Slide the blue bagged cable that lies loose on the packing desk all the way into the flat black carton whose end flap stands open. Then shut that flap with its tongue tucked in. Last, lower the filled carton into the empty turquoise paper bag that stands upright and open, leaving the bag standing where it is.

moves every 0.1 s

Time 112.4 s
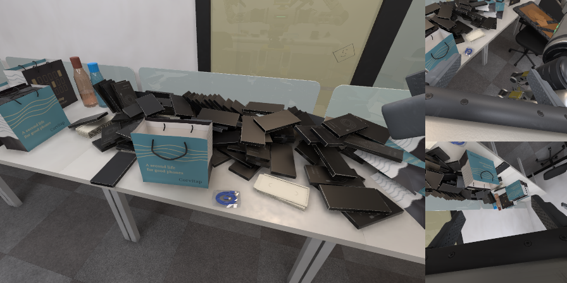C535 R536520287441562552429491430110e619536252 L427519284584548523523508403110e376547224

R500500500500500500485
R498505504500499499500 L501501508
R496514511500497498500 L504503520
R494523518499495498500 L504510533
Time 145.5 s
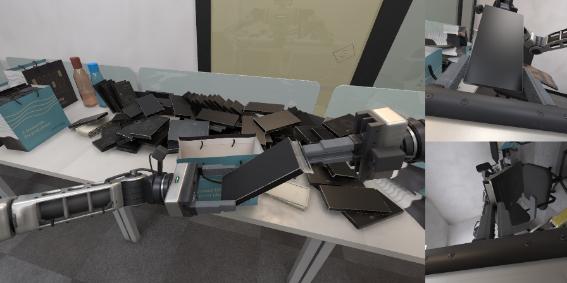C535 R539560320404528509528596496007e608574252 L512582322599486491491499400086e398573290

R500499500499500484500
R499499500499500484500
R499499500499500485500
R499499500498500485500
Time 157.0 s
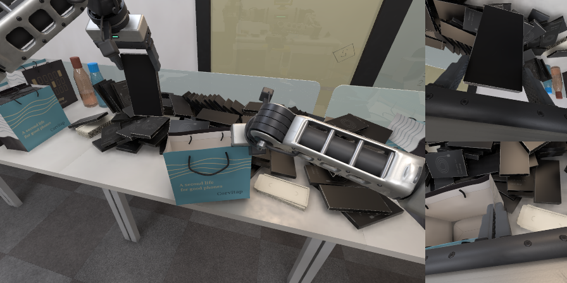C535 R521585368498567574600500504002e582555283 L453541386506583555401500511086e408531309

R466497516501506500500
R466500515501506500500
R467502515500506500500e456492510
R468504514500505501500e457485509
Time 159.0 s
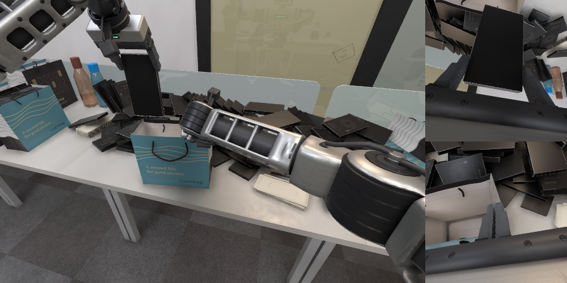C535 R497590379508567574599500489002e546549290 L453541386506583555401500511086e408532309

hold
hold
hold
hold
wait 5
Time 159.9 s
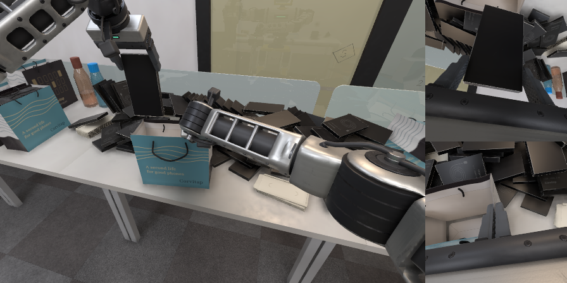C535 R497590379508567574599500489002e546549290 L453541386506583555401500511086e408532309

R499500500
hold
hold
hold
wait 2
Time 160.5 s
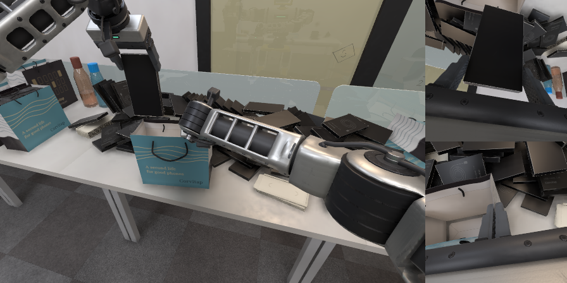C535 R497590379508567574599500489002e546549290 L453541386506583555401500511086e408532309

hold
hold
hold
hold
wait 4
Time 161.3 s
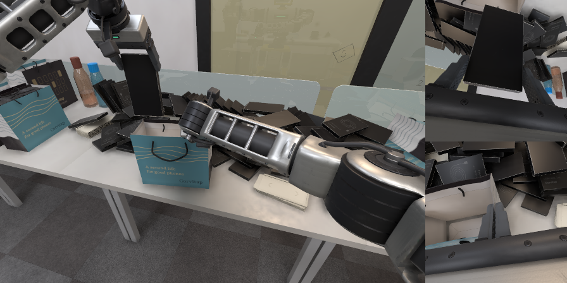C535 R497590379508567574599500489002e546549290 L453541386506583555401500511086e408532309

R500501500500500500532
hold
hold
hold
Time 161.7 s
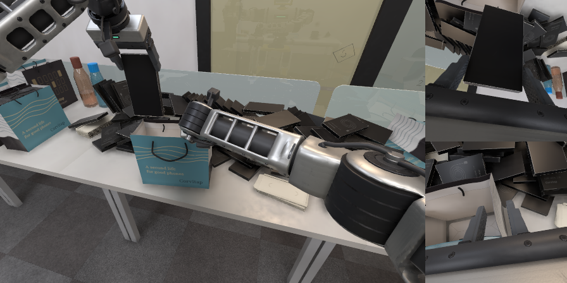C535 R497590379508567574599500489034e546549290 L453541386506583555401500511086e408532309

R501498500
R501491499
R503481497 L501500500
R508470491 L505500499
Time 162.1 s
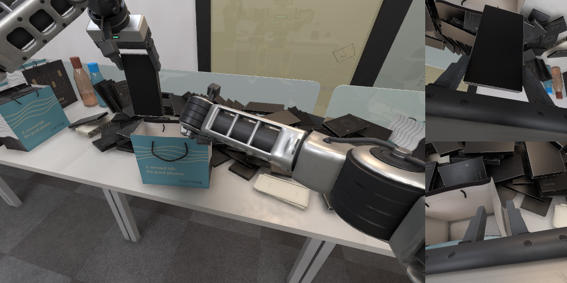C535 R497586378508567574599500489034e548547290 L453541386506583555401500511086e408531309

R515465484 L510501499
R524467476 L515502498
R531474470 L518502498
R536482466e549496493 L520502498
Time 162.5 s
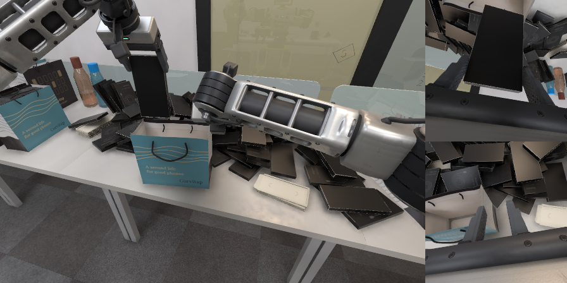C535 R507572368507567574599500490034e564541290 L460542385506583555401500511086e411531311

R538488465499501500540e548500489 L519502498
R539493465499501499540e546500486 L519503498
R539496465500500499540e546502482 L517505498
R541498466500500500540 L512506499
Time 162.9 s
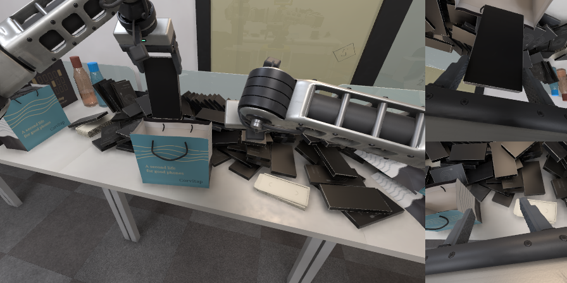C535 R524567353508567574599500490079e585541284 L468543384506583555401500511086e415531313

R540499469 L507505499
R531501476
R521501484
R511501492 L500500500
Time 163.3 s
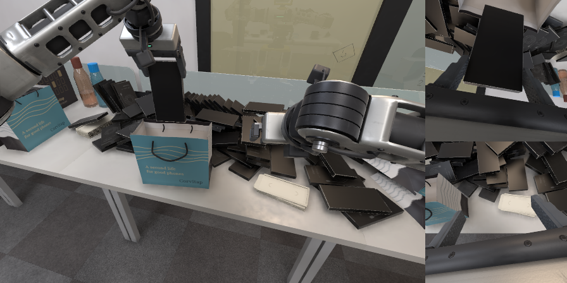C535 R537567342508567574599500489110e600541275 L469545384506583555401500511086e416532314

hold
hold
hold
hold
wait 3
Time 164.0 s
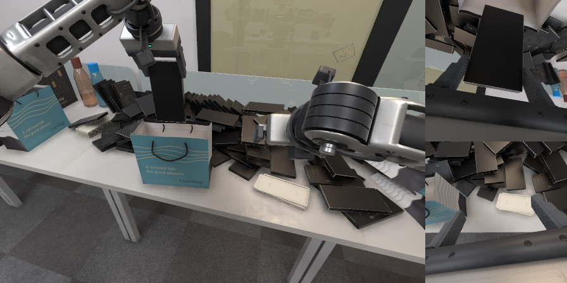C535 R538567342508567574599500489110e600541275 L470545384506583555401500511086e416532314

hold
L500512499499499500500
L500526498498498500500
L500539499496498501500
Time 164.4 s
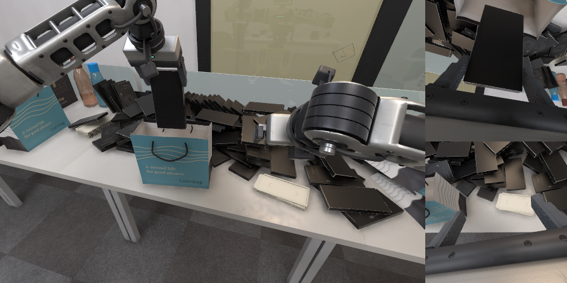C535 R538567342508567574599500489110e600541275 L470553384505584553400500509086e415534314

L500545501494499501500
L500548502493500500500
L500549503494500500500
L500549503494500501500
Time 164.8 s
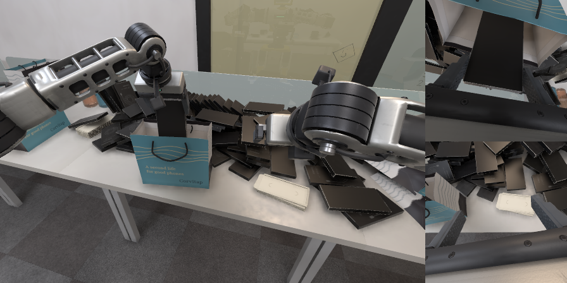C535 R538567342508567574599500489110e600541275 L470574385504589545400500509086e415542313

L501547503494500501500
L500544503494500500500
L500539502495500500500
L500531501496500500500
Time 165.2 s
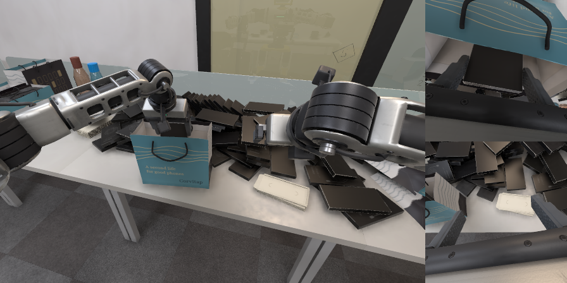C535 R538567342508567574599500489110e600541275 L470593385503593537400500509086e418549314

L501522501497500500500
L500515501498500500500
L500511500
L500508500499500500500
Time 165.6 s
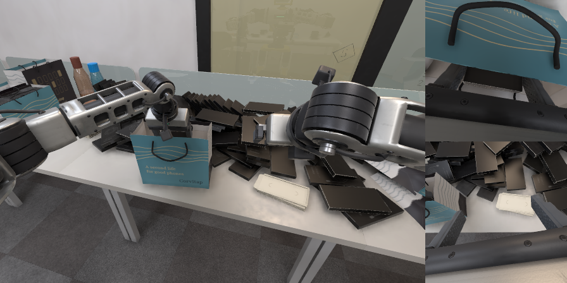C535 R538567342508567574599500489110e600541275 L470599386503594534400500509086e419552314

L500507500
L500506501499500501500
L500504500
hold
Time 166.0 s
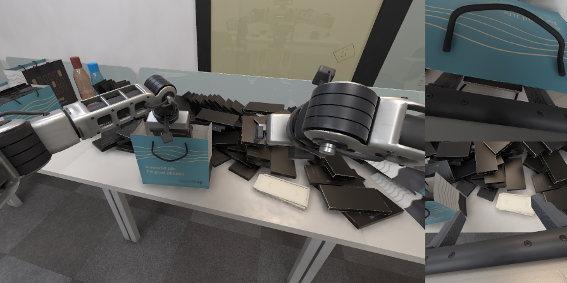C535 R538567342508567574599500489110e600541275 L470602386502594533400499509086e420552314

hold
hold
L500500500500500500518
hold
hold
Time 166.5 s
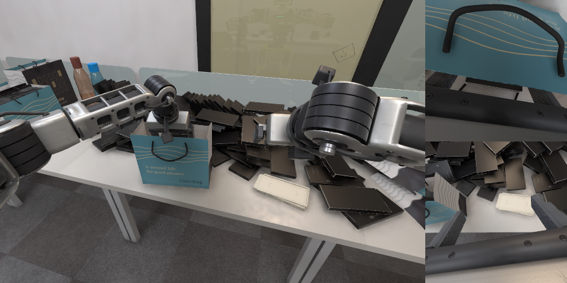C535 R538567342508567574599500489110e600541275 L470602386502594533400499509104e420552314

hold
L500499500
L500494499
L500488497
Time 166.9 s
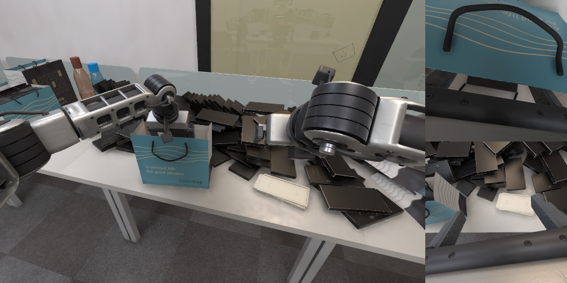C535 R538567342508567574599500489110e600541275 L470601386502594533400499509104e420552314

L500481495
L499476494
L499473492
L499472490
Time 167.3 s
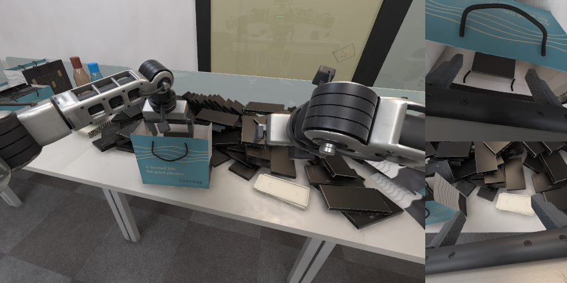C535 R538567342508567574599500489110e600541275 L469591383502594533400499509104e418548314

L499470487
L498467484499500500506
L498465480
L499466477
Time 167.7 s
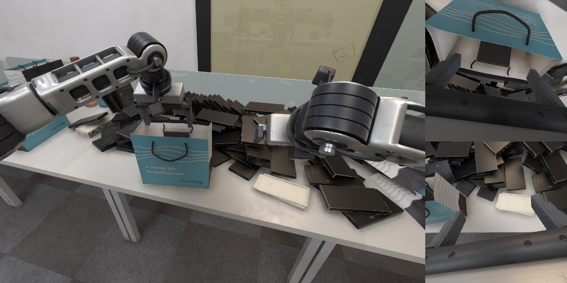C535 R538567342508567574599500489110e600541275 L469576376502594533400499509110e414543313

L498474478
L498483483
L499492492
L500498498
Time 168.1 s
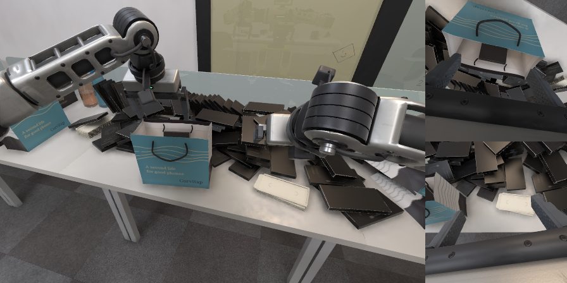C535 R538567342508567574599500489110e600541275 L468568369502594533400499509110e411540312

hold
hold
hold
hold
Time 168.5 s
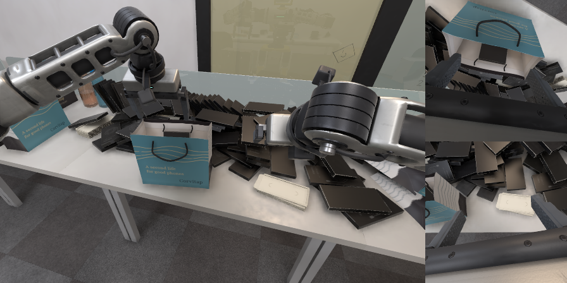C535 R538567342508567574599500489110e600541275 L468568369502595533400499509110e411540312

hold
hold
hold
hold
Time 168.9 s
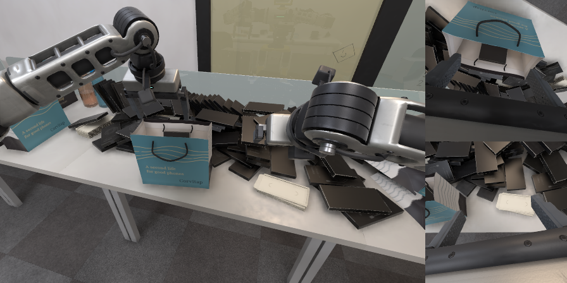C535 R538567342508567574599500489110e600541275 L468568369502595533400499509110e411540312

done
